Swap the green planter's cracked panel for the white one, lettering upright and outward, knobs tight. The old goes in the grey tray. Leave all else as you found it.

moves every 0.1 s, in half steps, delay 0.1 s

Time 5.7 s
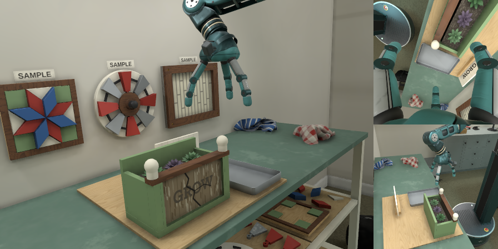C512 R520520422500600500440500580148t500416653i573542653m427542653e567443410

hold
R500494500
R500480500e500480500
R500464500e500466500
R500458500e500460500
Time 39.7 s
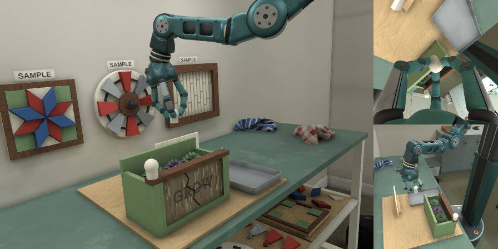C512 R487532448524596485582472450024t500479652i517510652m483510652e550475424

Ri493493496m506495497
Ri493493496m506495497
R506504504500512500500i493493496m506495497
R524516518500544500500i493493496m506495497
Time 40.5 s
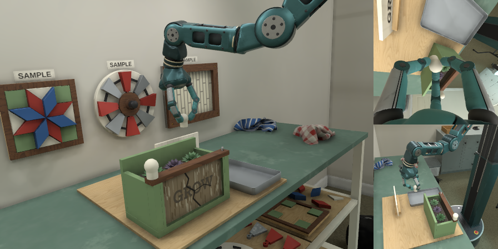C512 R499539455512596475543472414024t500479652i517510653m483510652e561485426

R595558559500586500500i490491494m509493495
R595560557500584498500i490491494m509493495
R595560557500582498500i490491494m509493495
R593560557500580498500i490491494m509493495
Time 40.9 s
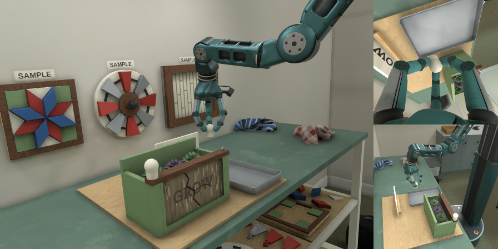C512 R518550466496596472489472405023t500479652i517510652m483510652e572491428

R593562555500582498500i490491495m509493496
R591566553502584498500i490491495m509493496
R587570551502588500500i490491495m509493496
R575572545502592500500i490491494m509493495
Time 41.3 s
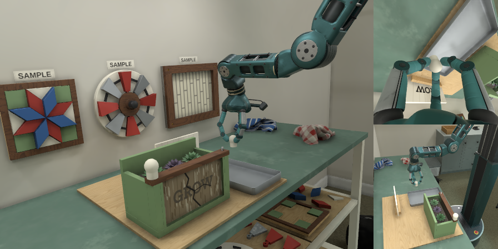C512 R538564479481596479435472429023t500479652i517510652m483510652e583495431

R560572535500586498500i490491494m509493495
R530562518500552498500i490491494m509493495
R508546506502520500500i490491494m509493495
R498522500502504500500i490491494m509493495
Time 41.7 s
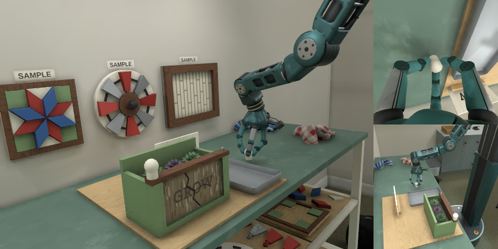C512 R550579486473596492407472476023t500479652i517510652m483510652e585493437

Rt500508497i491491495m508494496
R500500500t500506498i494493497m505496498
Ri494493497m505495498
Rt500507497i494493496m505495497
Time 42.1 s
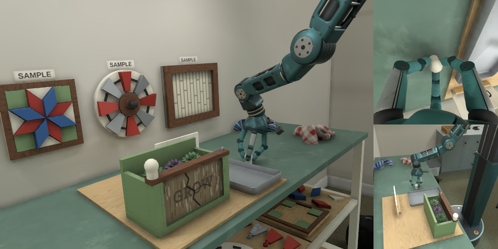C512 R550582486473596494407472477023t500479652i517510652m483510652e584492438

Rt500505498i496495498m504497498
Rt500501500i499499500m501499500
Rt500499500i501500500m499500500
Rt500498500m499501500
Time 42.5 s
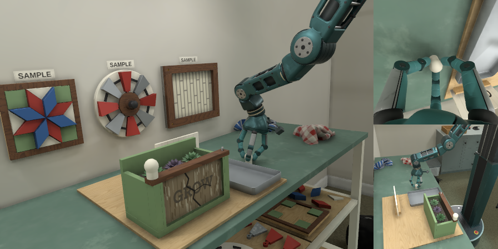C512 R550582486473596494407472477025t500479652i518510653m483510653e584492438

Rt500498500i502501500m498501500
Rt500497500i502501500m498501500
Rt500493500i507504500m493504500
Rt500490500i509505500m490506500
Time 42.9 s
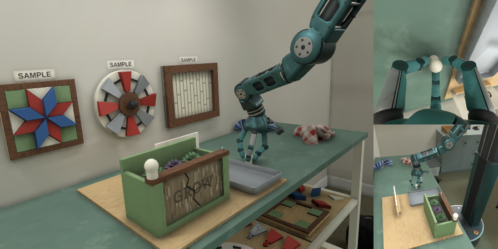C512 R550582486473596494407472477030t500475652i520512653m481511653e584492438

Rt500493500
Rt500496500
hold
hold
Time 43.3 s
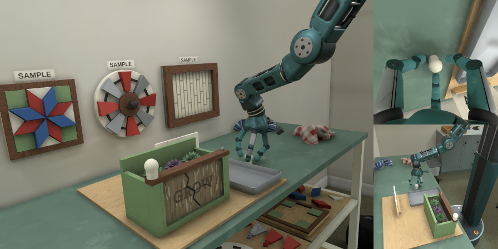C512 R550582486473596494407472477050t500467652i528516653m471517653e584492438

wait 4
R500498500
R500492500
R500482500
R500466498
R498448494498510504500
